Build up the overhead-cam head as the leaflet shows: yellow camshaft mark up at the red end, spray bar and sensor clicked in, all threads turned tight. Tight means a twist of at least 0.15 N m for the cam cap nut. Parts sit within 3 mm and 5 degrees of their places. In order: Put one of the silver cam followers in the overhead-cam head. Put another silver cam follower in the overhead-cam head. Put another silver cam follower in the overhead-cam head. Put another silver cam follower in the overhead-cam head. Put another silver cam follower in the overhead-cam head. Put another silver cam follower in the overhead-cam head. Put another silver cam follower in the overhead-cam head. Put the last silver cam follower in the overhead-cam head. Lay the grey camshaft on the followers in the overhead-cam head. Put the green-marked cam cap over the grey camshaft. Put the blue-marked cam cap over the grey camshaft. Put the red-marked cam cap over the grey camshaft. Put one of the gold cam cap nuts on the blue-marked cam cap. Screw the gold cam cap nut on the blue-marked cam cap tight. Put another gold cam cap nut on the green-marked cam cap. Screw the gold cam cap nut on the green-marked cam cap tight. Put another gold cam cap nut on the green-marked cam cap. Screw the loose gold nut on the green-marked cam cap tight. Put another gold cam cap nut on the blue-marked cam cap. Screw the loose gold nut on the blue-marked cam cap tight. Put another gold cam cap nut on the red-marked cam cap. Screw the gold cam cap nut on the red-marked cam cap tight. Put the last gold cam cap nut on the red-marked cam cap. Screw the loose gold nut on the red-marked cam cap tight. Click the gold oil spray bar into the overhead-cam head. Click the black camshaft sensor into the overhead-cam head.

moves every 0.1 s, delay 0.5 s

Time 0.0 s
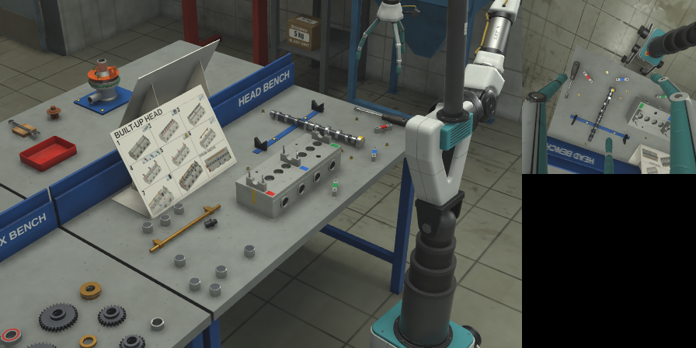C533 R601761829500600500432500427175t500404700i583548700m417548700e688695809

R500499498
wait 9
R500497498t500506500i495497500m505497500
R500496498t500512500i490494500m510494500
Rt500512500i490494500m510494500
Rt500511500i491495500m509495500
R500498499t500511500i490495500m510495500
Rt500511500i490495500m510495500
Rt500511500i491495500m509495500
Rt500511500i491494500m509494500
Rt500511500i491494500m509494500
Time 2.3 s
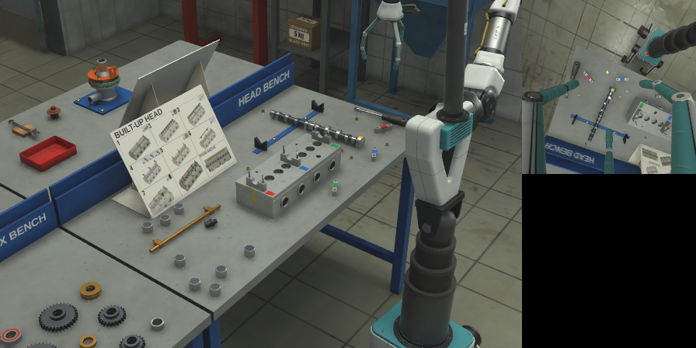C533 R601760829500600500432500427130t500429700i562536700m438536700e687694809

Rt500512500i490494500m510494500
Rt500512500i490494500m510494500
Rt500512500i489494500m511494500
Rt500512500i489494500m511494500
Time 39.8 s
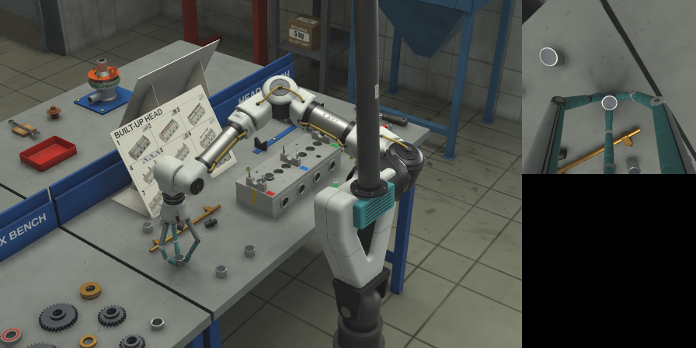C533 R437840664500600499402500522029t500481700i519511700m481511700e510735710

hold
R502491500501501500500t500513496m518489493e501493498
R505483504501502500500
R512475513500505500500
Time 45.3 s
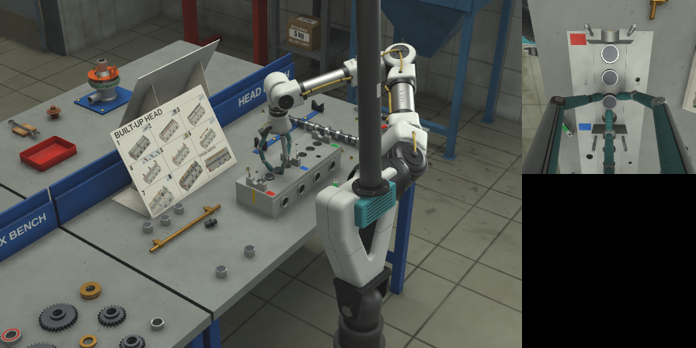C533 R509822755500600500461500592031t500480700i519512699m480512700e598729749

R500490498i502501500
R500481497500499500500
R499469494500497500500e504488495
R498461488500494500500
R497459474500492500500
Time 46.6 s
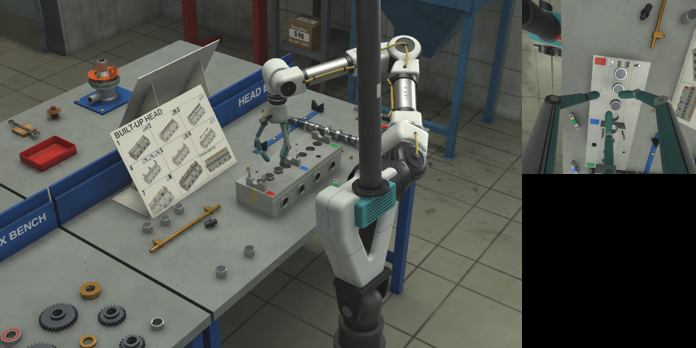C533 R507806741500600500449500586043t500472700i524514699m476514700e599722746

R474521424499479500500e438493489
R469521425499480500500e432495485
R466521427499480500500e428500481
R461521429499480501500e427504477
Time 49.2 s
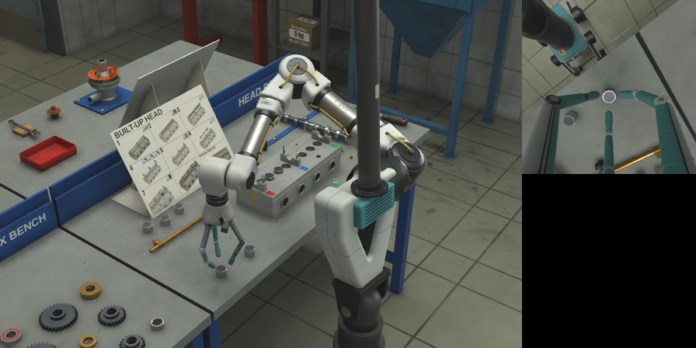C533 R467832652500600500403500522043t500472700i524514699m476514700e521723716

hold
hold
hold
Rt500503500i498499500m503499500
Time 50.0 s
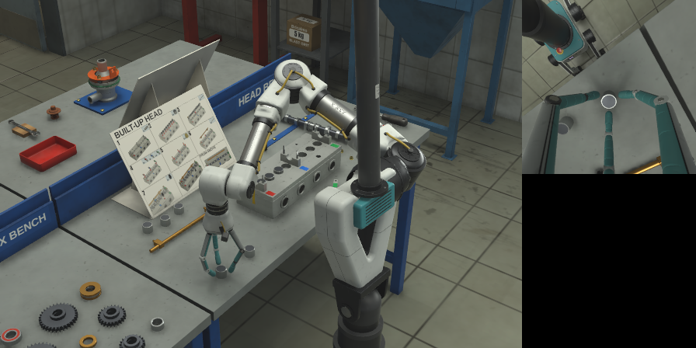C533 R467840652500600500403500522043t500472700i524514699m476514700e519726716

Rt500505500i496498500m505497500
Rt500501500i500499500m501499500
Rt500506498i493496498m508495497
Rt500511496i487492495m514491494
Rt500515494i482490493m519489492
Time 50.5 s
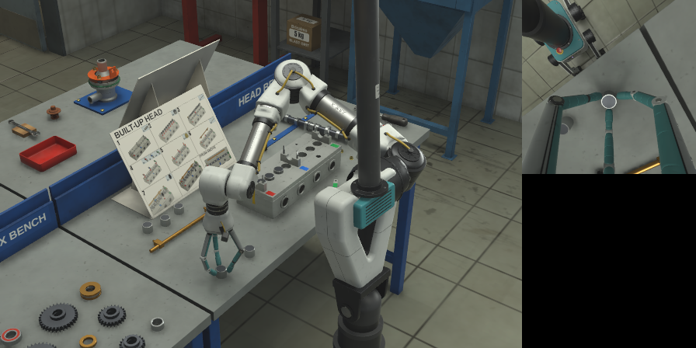C533 R467840652500600500403500522032t500478700i520512699m481511700e519726716

Rt500514495i482490493
Rt500513496
Rt500508498i488492496m512492496
hold
hold
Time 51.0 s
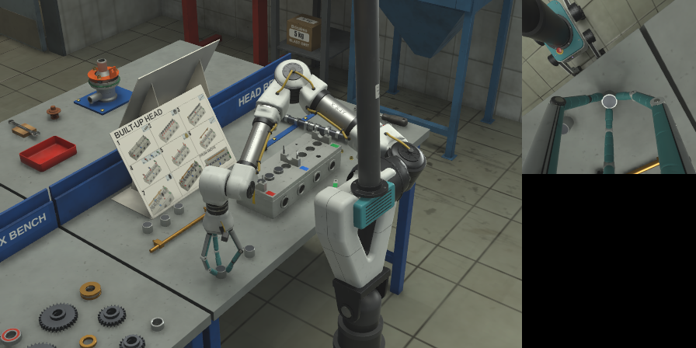C533 R467840652500600500403500522028t500480700i519511700m483510700e519726716

R502493503500501500500i488493496m512493496
R506487508500502500500
R514481518500505500500
R524480528500507500500
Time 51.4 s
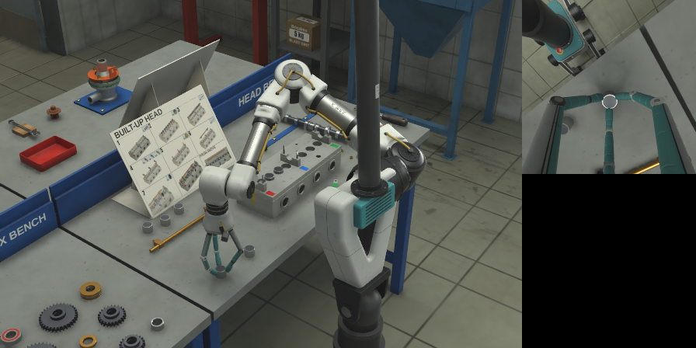C533 R467840652500600500403500522026t500481699i518511699m484510699e519726716

R534478539500510500500t500510497i487493495m513492495e547483534
R543476548500512500500t500511497i485491495m515491495e559480537
R547474555500514500500t500512497i483490494m517490494e569480538
R549473560500516500500t500513496m518490493e576485537
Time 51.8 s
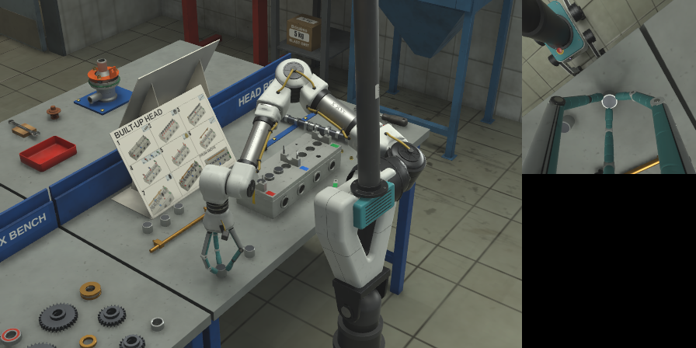C533 R468838653500600500403500523027t500481699i518511699m483510700e520725717

R547473564500518499500e581488534
R545474566500519499500e584493530
R542474567500519499500i482490493e583498524
R539474569501519499500e582501519
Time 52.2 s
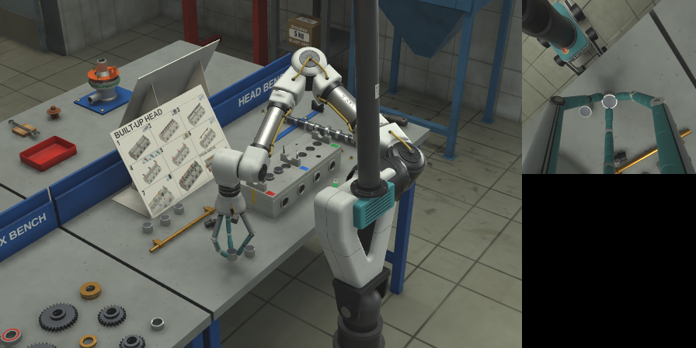C533 R475833662500600500405500531027t500481699i518511699m483510699e533720726

R535473571501520499500
R532473573501520499500
R528472574501520499500
R525473576501519499500e556512503
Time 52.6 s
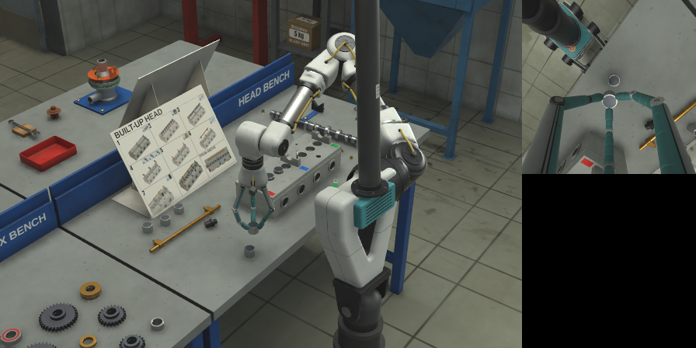C533 R492823686499600499413500550026t500481699i518511699m484510699e559715738

R522474577501519499500e546511501
R519476577501518499500e536510500
R516480575501517499500e526511501
R513486572501515499500e517511502
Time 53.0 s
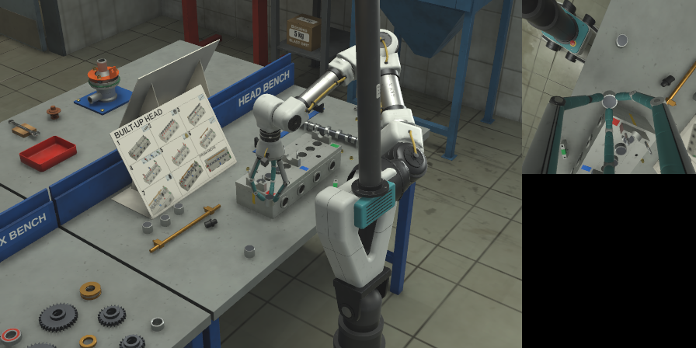C533 R503815709499600499426500568026t500481699i518511699m484510699e585716744

R510497564501513499500e509511503
R508508555501511499500
R506519539501509500500e503519507
R505525525501507500500e503525509
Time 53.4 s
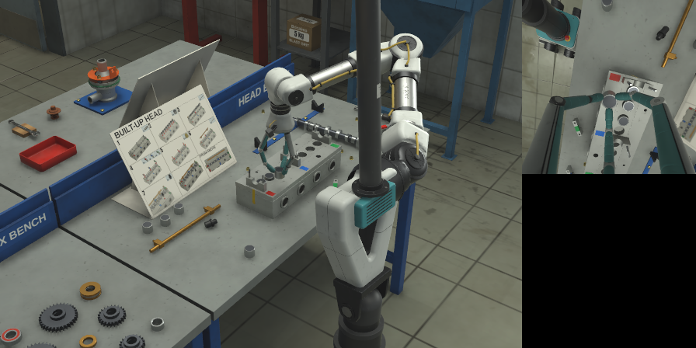C533 R510807734499600499442500582026t500481699i518511699m484510699e601720745

R503526512
R502523504
R500515500501501500500
hold
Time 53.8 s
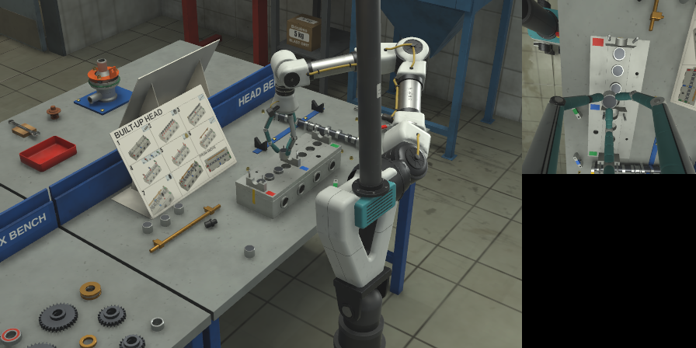C533 R514805756500600499456501590026t500481699i518511699m484510699e605723746

hold
hold
hold
R501503499
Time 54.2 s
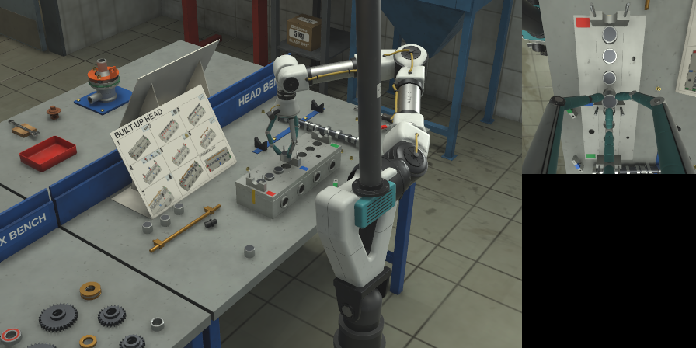C533 R515812763500600499461501592026t500481699i518511699m484510699e605730748

R501508499
R502510499
R501509498
R501506498
hold
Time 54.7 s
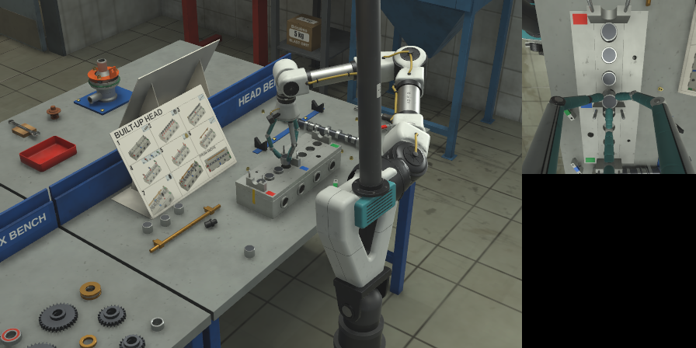C533 R515815763500600500462500592026t500481699i518511699m484510699e605731749

hold
hold
Rt500506498i491495497m509495497
Rt500501500i499500500m500500501
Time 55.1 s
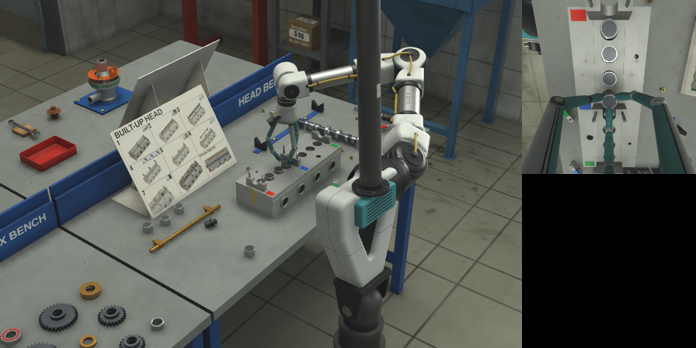C533 R515818764500600500462500592026t500481699i518511699m484510699e605732749

Rt500499500i501501500m499500500
Rt500499500i501501500m498501500
Rt500498500i501501500m498501500
Rt500498500i501501500m497502501
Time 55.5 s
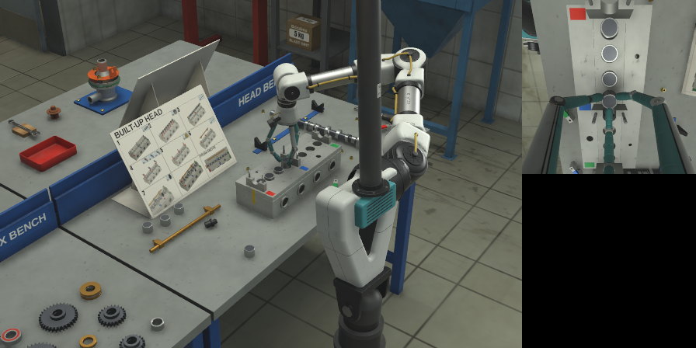C533 R515819763500600500462500592026t500481699i518511699m484510699e605732749

Rt500497500i502501500m495503501
Ri501500500m494503502
hold
Rm494503502
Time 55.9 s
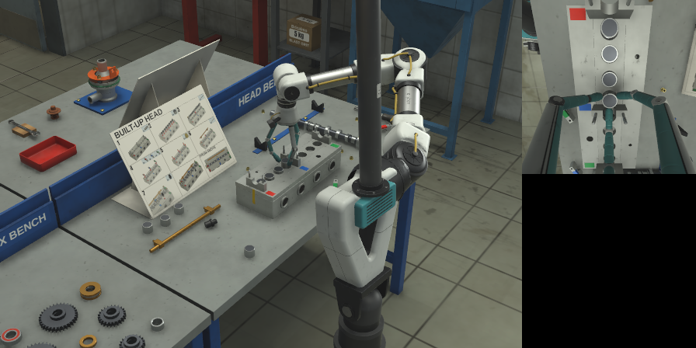C533 R515819763500600500462500592030t500479699i521512699m483510698e605732749

R500496499m493503502
R500489499
R500487499m494502501
R500488498m499500500
Rt500499500m502499499
hold
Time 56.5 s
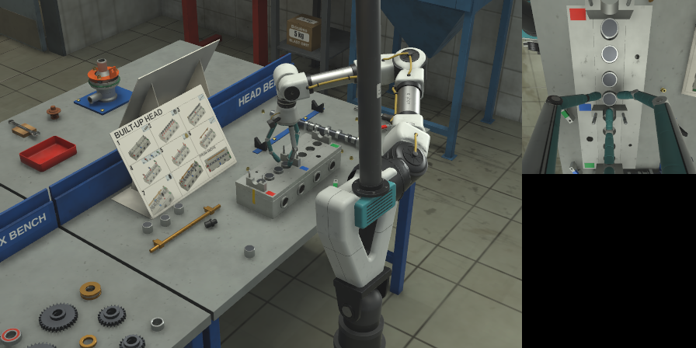C533 R515819763500600500462500592035t500476699i522512699m482512699e605732749

R500498499t500499500i501501500
hold
R500497499t500497500i502501500m499501500
R500490499i502501500
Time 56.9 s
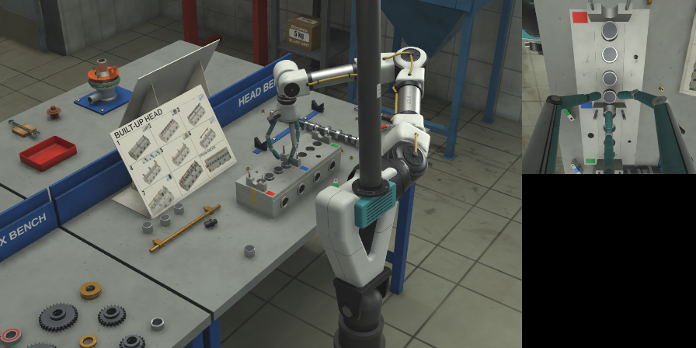C533 R515816763500600500462500592039t500476699i522512699m475514700e606732749

R499482498501499500500
R496474497e499490497
R491471495e493487497
R479477493500498500500e481485498
R465488491
R450499488500497500500
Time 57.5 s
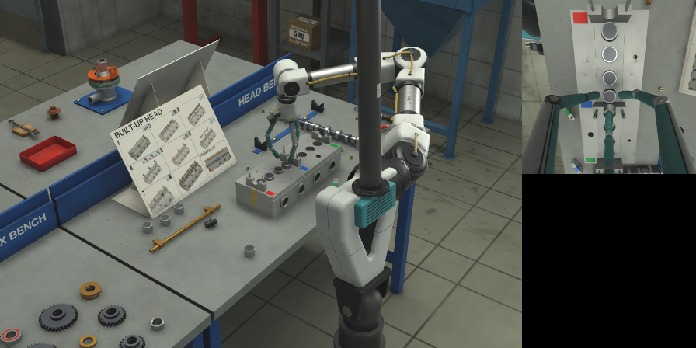C533 R515815763500600500462500592042t500472699i523514699m476514700e606731749

R439507485500497500500
R430511481500496500500e433496499
R426513478500496501500e428499496
R423514475500495501500e426502492
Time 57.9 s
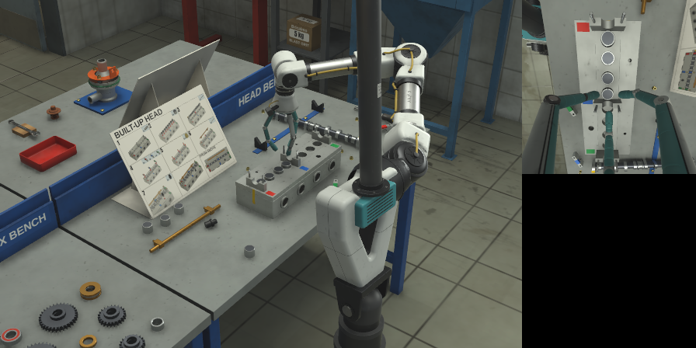C533 R513807763500600501461499592043t500472699i524514700m476514700e603727748

R424515473501495501500e426508489
R425515470501495501500e426511485
R426516467500495501500e428514481
R427515463500495501500e428515476
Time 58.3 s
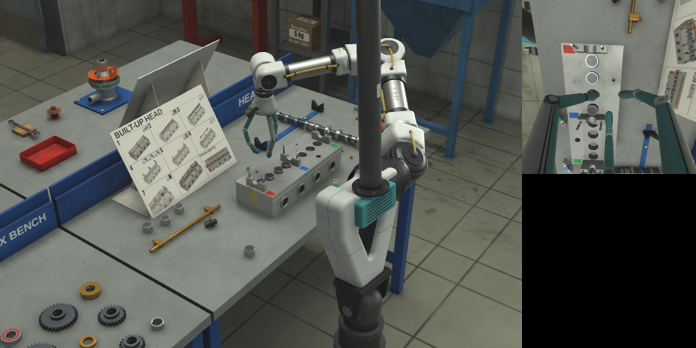C533 R495808759500600500458500591043t500472699i524514700m476514700e586724748

R429515460500495501500e430517472
R430515456501495501500e433520468
R432515453501495501500e436521464
R435515451501495501500e438525460
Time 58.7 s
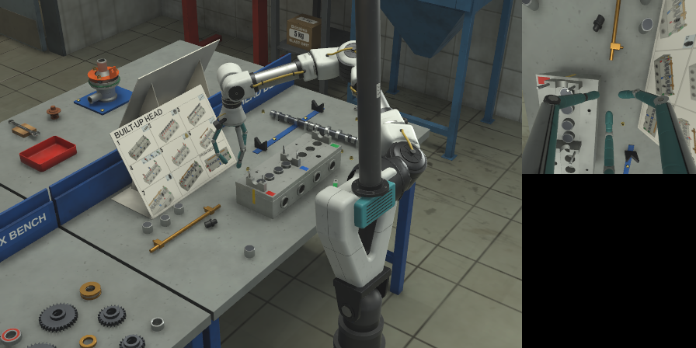C533 R474813752500600500453500588043t500472699i524514700m476514700e561725744

R438515450500495501500e440525455
R443514451500496501500e446525453
R448512451500496501500e450525450
R455511454501497501500
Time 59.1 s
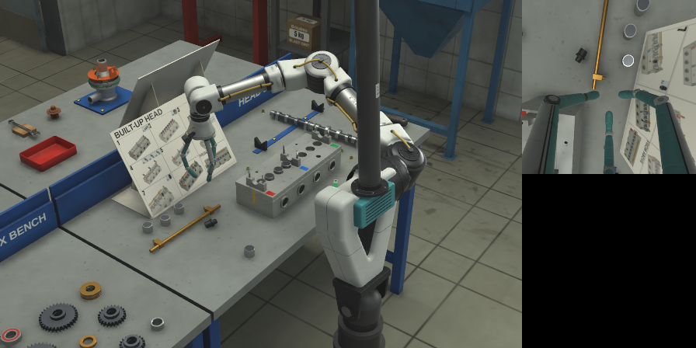C533 R450818740501600500449501586043t500472699i524514700m476514700e538730735

R461510458501497501500
R467510465
R472509472500498501500
R480511480
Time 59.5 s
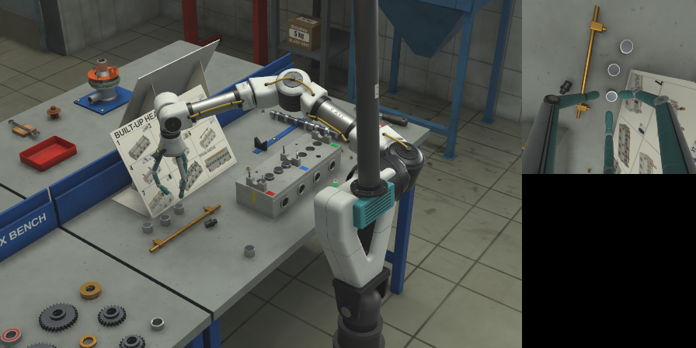C533 R429823725501600500444500583043t500472699i524514700m476514700e518737720

R488512488
R495509494
R498505497
hold
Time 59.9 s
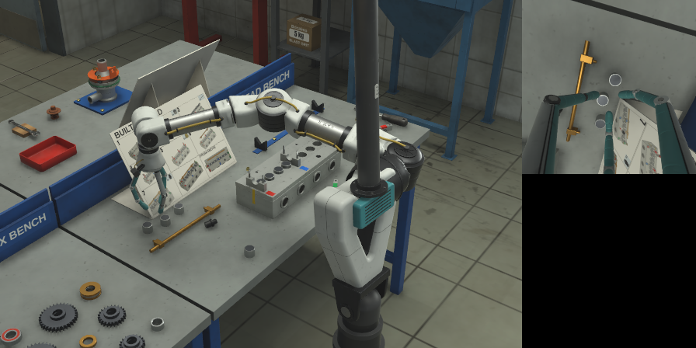C533 R413828709500600500441500581043t500472699i524514700m476514700e505745705

hold
hold
hold
hold
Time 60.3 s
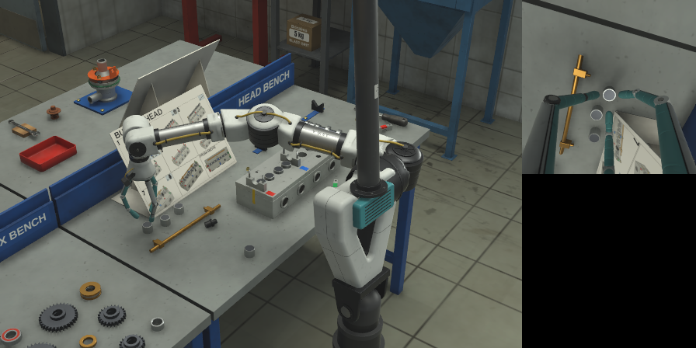C533 R408832704500600500440500580043t500472699i524514700m476514700e500750696

hold
R503499499
hold
hold
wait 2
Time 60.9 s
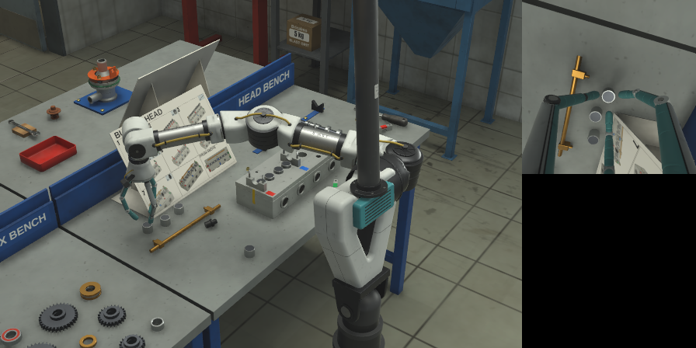C533 R407832704499600500440500580043t500472699i524514700m476514700e500751696

R501504498
R501510498
R501515498500500499500
R501517498
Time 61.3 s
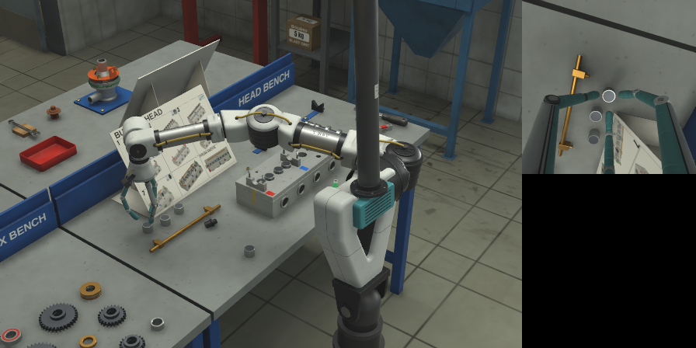C533 R407832704499600500440500580043t500472699i524514700m476514700e500751696

R501515499
R501511498
R502507499
hold
hold
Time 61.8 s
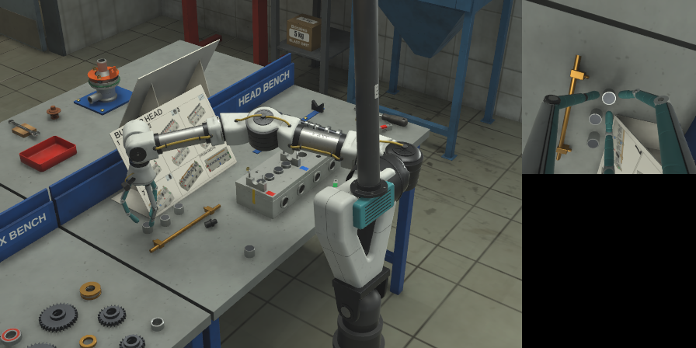C533 R407836704500600500440500580043t500472699i524514700m476514700e500752696

Rt500502500i498499500m502498500
R501499498t500504500i496497500m504497500
Rt500504500m504497500
Rt500504500i496498500m505498500
